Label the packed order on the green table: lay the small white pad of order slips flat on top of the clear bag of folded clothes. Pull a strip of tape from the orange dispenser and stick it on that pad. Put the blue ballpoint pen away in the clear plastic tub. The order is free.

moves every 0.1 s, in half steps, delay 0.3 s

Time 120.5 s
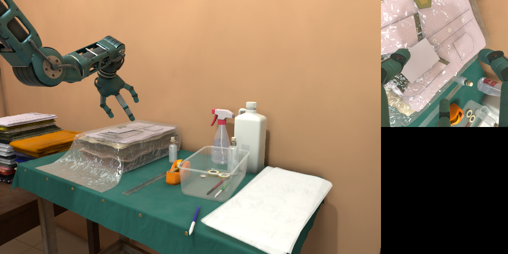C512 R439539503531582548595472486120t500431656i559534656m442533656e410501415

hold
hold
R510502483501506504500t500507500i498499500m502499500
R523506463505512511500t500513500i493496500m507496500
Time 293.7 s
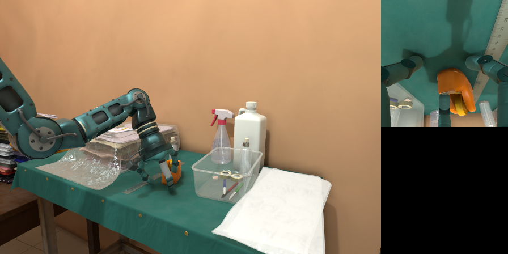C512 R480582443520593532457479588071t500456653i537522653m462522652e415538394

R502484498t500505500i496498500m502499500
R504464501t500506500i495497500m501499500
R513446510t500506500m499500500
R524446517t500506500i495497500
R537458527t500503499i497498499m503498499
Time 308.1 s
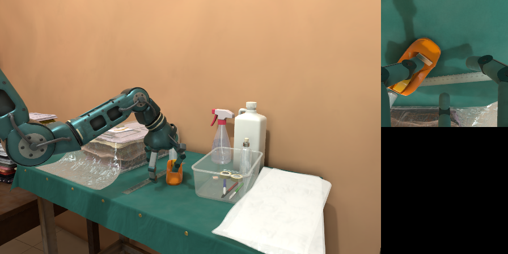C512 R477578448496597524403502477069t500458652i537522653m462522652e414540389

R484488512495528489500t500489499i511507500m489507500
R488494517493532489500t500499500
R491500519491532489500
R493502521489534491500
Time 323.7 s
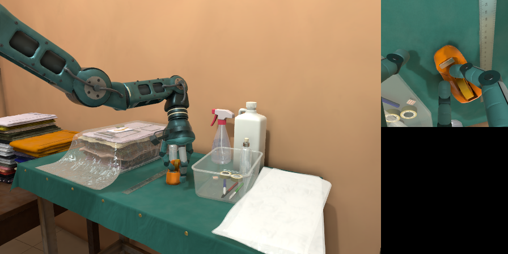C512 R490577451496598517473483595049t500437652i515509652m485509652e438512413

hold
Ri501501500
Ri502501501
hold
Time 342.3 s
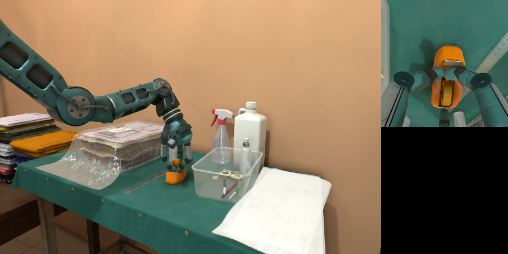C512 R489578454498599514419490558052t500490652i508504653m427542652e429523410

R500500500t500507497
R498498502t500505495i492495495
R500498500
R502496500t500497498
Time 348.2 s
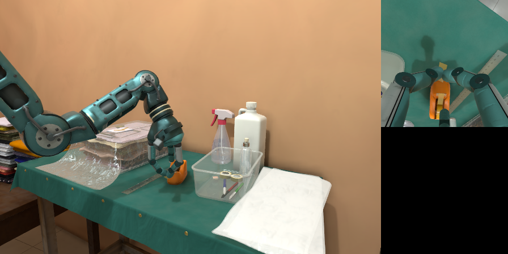C512 R483572429498599514419491558050t500490653i504502650m427542652e420536393

hold
hold
hold
R499480510
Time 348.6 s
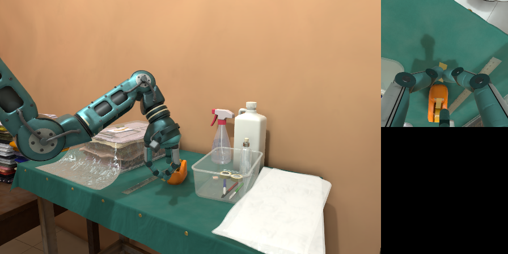C512 R481572425498599514419490558050t500490653i504502650m427542652e419537391

R495460520
R494444528
R492440533502498498500
R485440538505496495500
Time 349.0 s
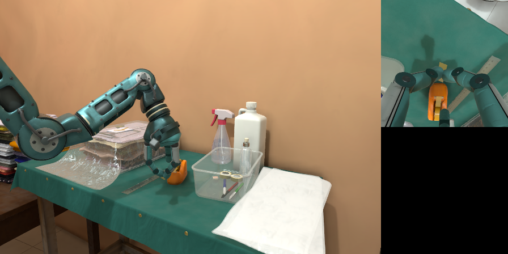C512 R481569426498599514419491558050t500490653i504502650m427542652e419537391

R478444542507494493500
R472452547509492491500
R467460550509492489500
R461470553509492489500
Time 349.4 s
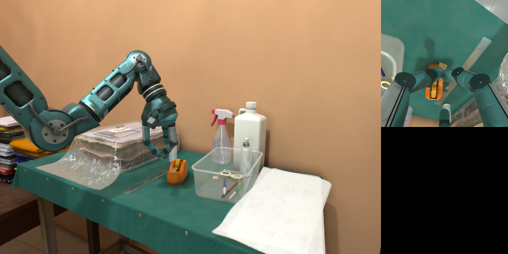C512 R479557433501599516418492556050t500490653i504502650m427542652e422534397

R457476555509492491500
R454480557509492491500
R457482555507492491500
R456482557507492491500
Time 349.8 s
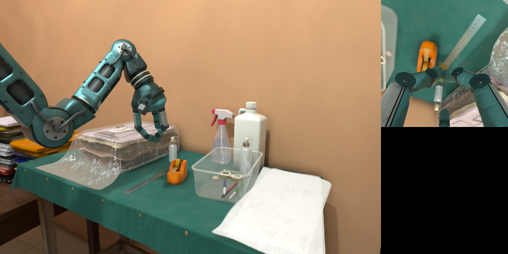C512 R472550444507597523414494551050t500490653i504502650m427542652e419534401

R456482557505492491500
R456484557505492491500
R456486557503492492500
R458488561501494492500
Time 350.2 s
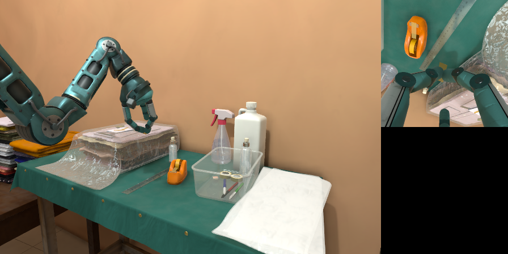C512 R463546456512595528411498546050t500490653i504502650m427542652e413534405

R461490564501494492500
R463494564499494492500
R463498564499492494500
R463500566497492494500
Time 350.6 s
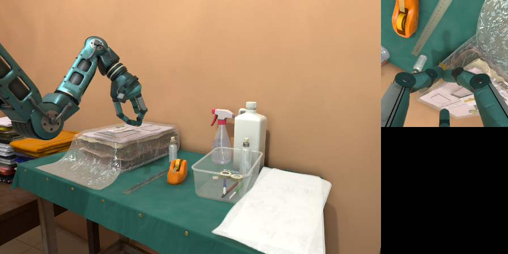C512 R454543468517594530409503542050t500490653i504502650m427542652e408532411

R465502566497494494500
R467502566495494493500
R467502566493494493500
R467502566491494493500
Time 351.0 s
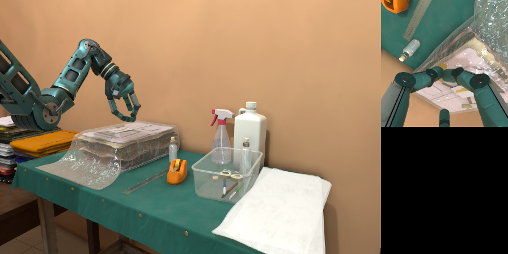C512 R447542481520594529407508537050t500490653i504502650m427542652e404528418

R467502566491494493500
R467502568493494493500
R467504566495494495500
R467508564496496498500
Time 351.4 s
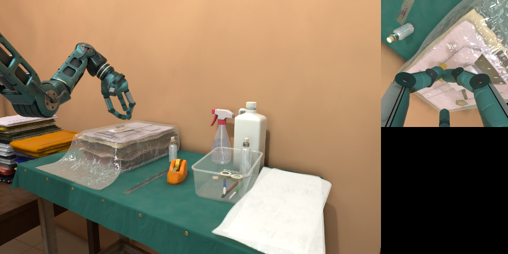C512 R440543495523594525407515532050t500490653i504502650m427542652e400522427

R470514561
R475522549
R481530534
R489532519
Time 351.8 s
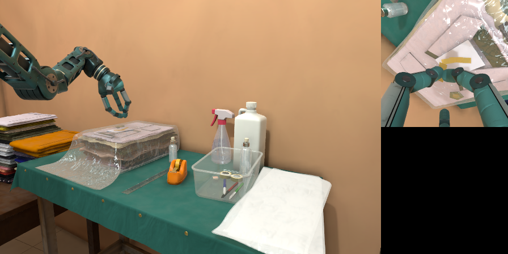C512 R433544508526594521406519529050t500490653i504502650m427542652e396511436

R495526507
R500516502
hold
hold
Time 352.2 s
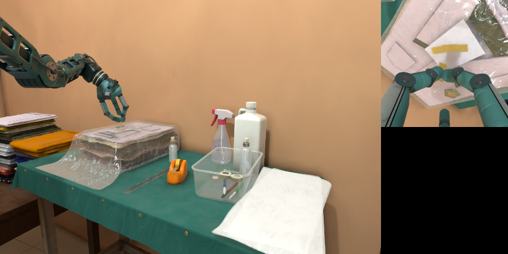C512 R430550515525594521406519529050t500490653i504502650m427542652e394504441

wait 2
Rm505497501
Rm513493504
Rm513493504
Rm513493503
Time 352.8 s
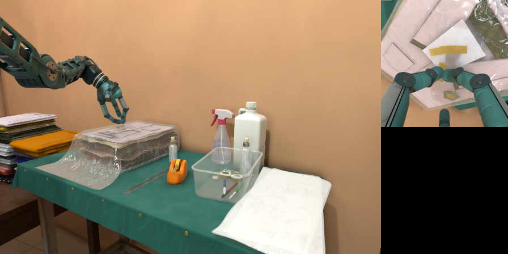C512 R430552515525594522406519529049t500490653i504502650m427542652e394504442

Rm513493502
Rm513493502
Rm513493501
Rm510494500
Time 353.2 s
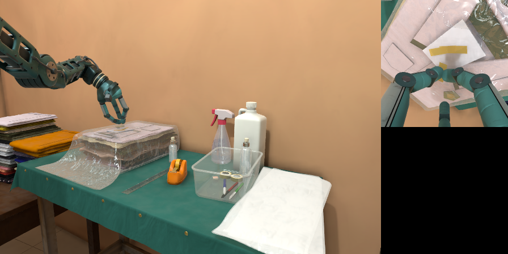C512 R430552515525594522406519529038t500490653i504502650m442533656e394504442

Rm507496499
Rm505497499
Rm504497498
Rm504498498
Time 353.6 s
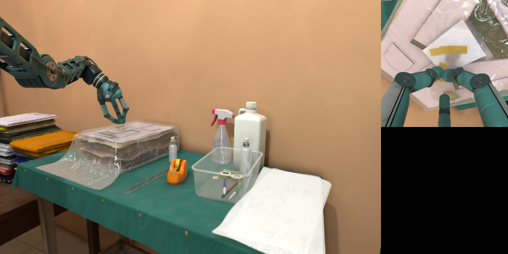C512 R430552515525594522406519529027t500490653i504502650m457525657e394504442

Rm504498498
R500504500m504497498
R500510500m505497498
R500514500
R500514500
R500510500
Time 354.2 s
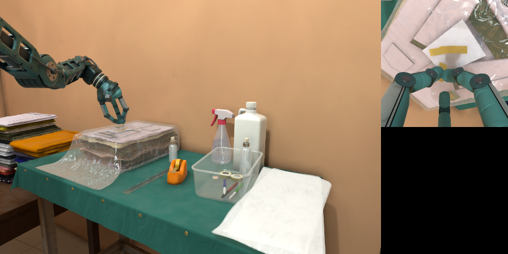C512 R430552515525594522406519529021t500490653i504502650m464521654e394504442

R500508500
R500504500
R500504500
hold
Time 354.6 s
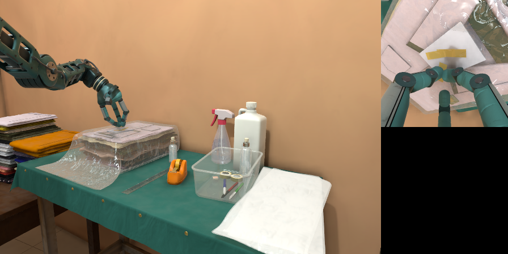C512 R430554515525594522406519529018t500490653i504502650m468519653e394504441

hold
hold
R500502500
hold
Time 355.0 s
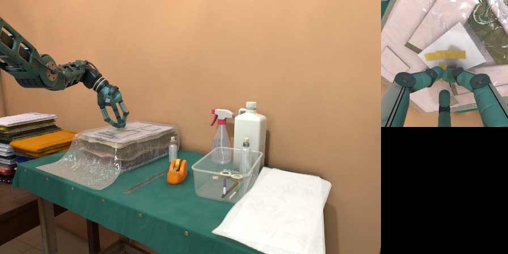C512 R430555515525594522406519529018t500490653i504502650m468519653e394504441

hold
hold
hold
R500502498
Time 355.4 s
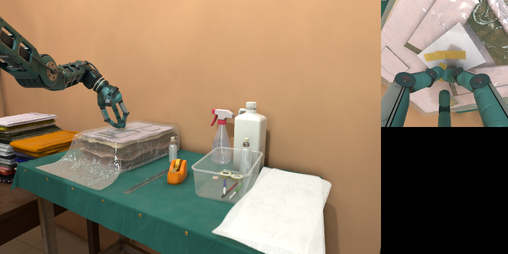C512 R430556515525594522406519529018t500490653i504502650m468519653e394504442

hold
R500504500
hold
R500500500
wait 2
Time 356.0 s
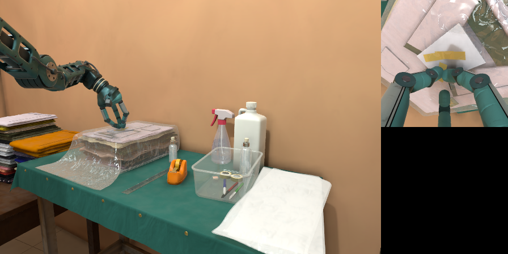C512 R430556515525594522406519529018t500490653i504502650m468519653e394504441

R500502500
hold
R500502500
hold
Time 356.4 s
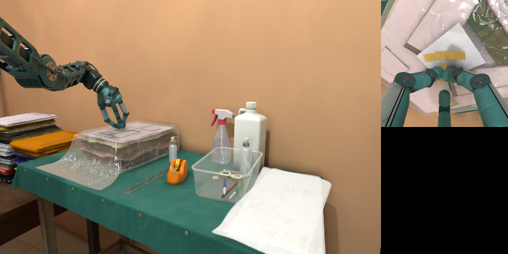C512 R430556515525594522406519529018t500490653i504502650m468519653e394504441

hold
hold
R500502500
R500504500
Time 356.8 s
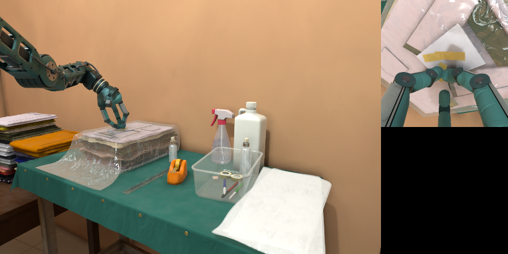C512 R430556515525594522406519529018t500490653i504502650m468519653e394504441

hold
Rt500504498
Rt500506498
Rt500508497
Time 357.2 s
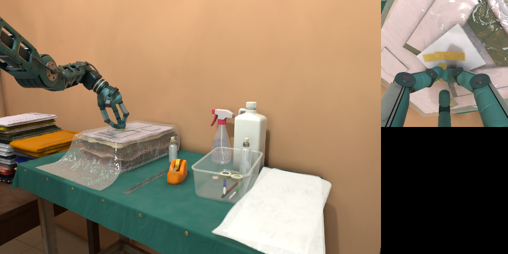C512 R430556515525594522406519529018t500490653i504502650m468519653e394504442

Rt500509497
Rt500510496
Rt500510495
Rt500504498
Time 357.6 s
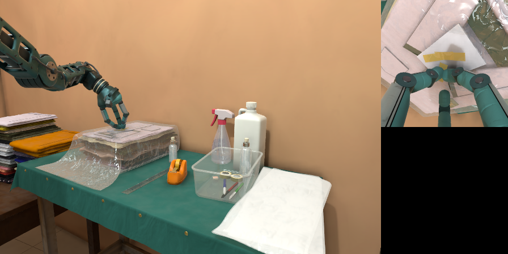C512 R430556515525594522406519529018t500490653i504502650m468519653e394504442

Rt500501499
hold
hold
hold
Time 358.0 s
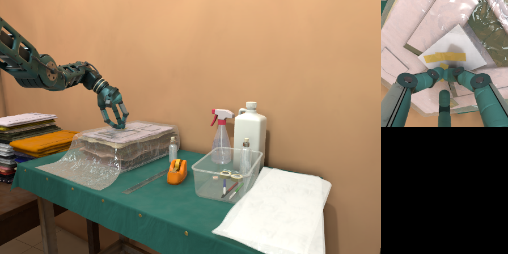C512 R430556515526594522406519529018t500491653i505503651m468519653e394504442

Rt500503499
Rt500504498
R500506500t500505497
Rt500506497
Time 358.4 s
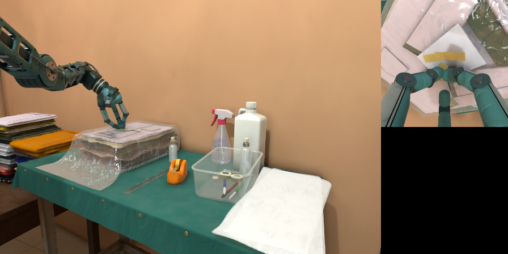C512 R430556515525594522406519529018t500490653i504503650m468519653e393504442

R500508500t500507497
hold
Rt500505498
hold
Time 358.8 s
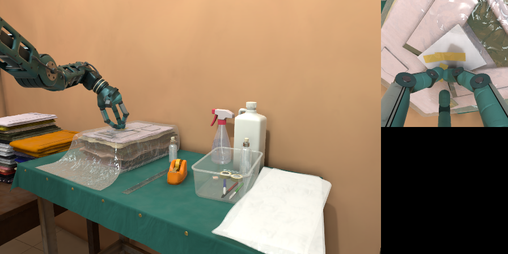C512 R430557515526594522406519529018t500491652i504503650m468519653e393503442

Rt500505498
Rt500506498
hold
hold
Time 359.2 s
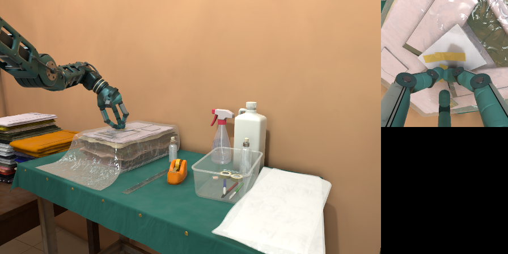C512 R430557515526594522406519529018t500491653i505503650m468519653e393503442

hold
Ri507504502
Rt500506497
Rt500505497
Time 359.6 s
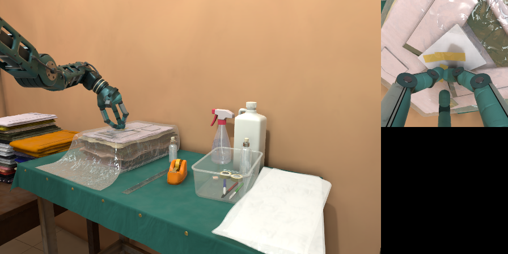C512 R430557515526594522406519529018t500491653i505503650m468519653e393503442

Ri507504503
Rt500502498i510506504
Rt500500499i512507505
Rt500499501
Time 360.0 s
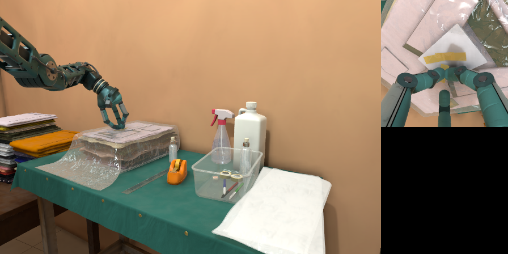C512 R430557515526594522406519529019t500493652i507504650m468519653e393503442

R500506498i512507505
Rt500499501
hold
hold
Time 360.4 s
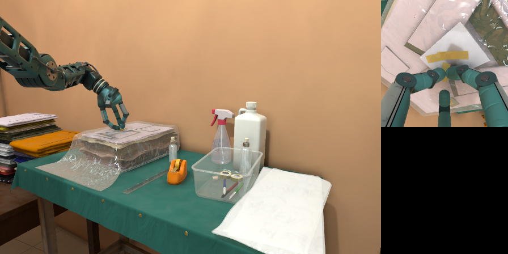C512 R430557515525594522406519529021t500492652i510506651m468519653e394503442

hold
R500506498i508505504
hold
R500504500i507504504
R500504500i506503504
R500502498i505503503
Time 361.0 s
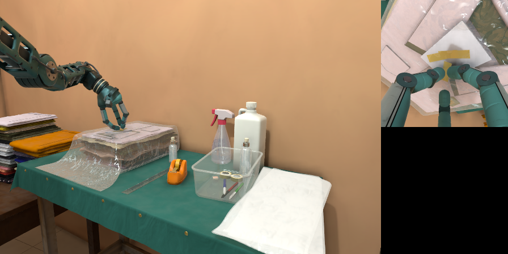C512 R430556515525594522406519529023t500492653i512507651m468519653e394503442

R500502498i505503503
hold
R500502500
R500500500
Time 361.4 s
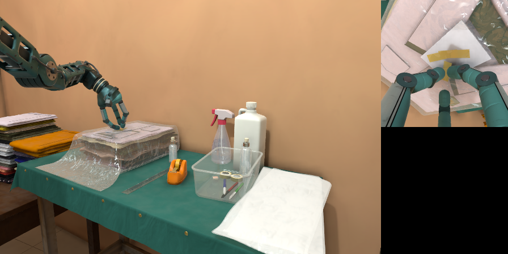C512 R430556515525594522406519529023t500492653i512507652m468519653e394503442

R500498498i506504503
R500498498
hold
R500500500i504502502
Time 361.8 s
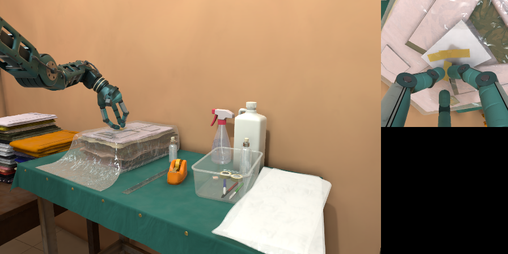C512 R430555515525594522406519529023t500492653i512507653m468519653e394503442

Ri502501501
Ri501500500
Ri498499499
Ri497498498
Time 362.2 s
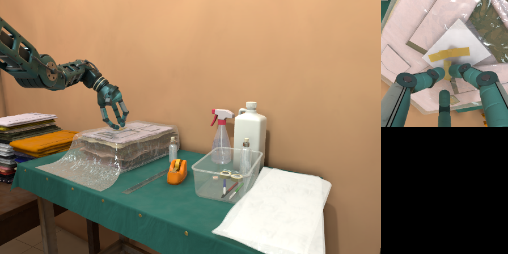C512 R430555515525594522406519529025t500492653i514508654m468519653e394504441

Ri497498498
R500498500
R500496500i501500500
R500496500i501501501
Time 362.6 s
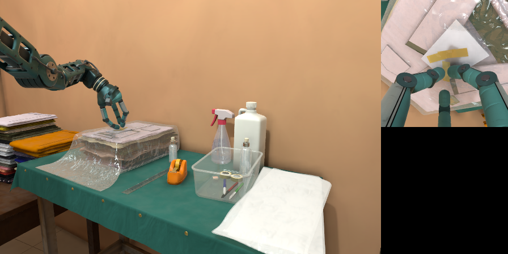C512 R430555515525594522406519529023t500492653i512507652m468519653e394504441

R500496500
R498494500
R498494498
R496494498
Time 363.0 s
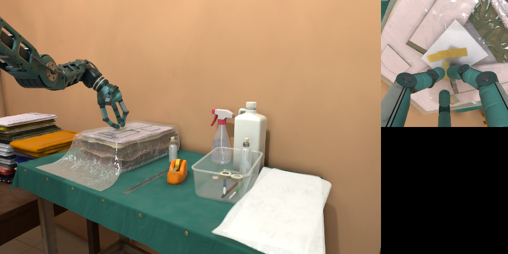C512 R430555515525594522406519529023t500492653i512507652m468519653e394504441

R497494496
R496492498
R496490498
R496488498
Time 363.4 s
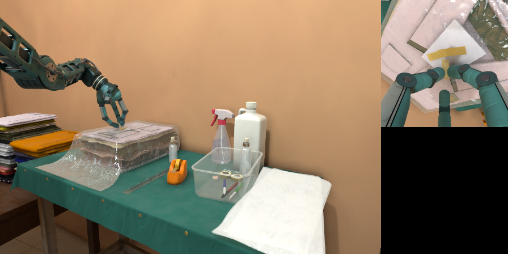C512 R430553514525594522406519529023t500492653i512507652m468519653e393504441

R498488498
R498492498
R500496500
hold
